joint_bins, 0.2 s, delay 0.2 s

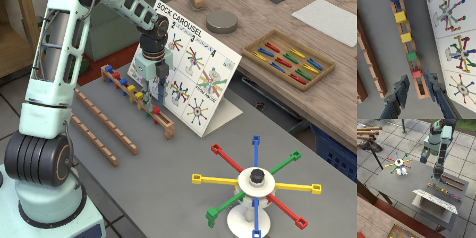R joints -41 42 -14 99 14 41 -74, 470 258 109, -1 -1 -100, 100 7 -1, 36. Torso joints 393. Base. Camera -121 -688 1152, 41 57 -71, 82 -58 0

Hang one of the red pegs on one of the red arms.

128 130 129 127 128 127 128 67 128 128 128 128
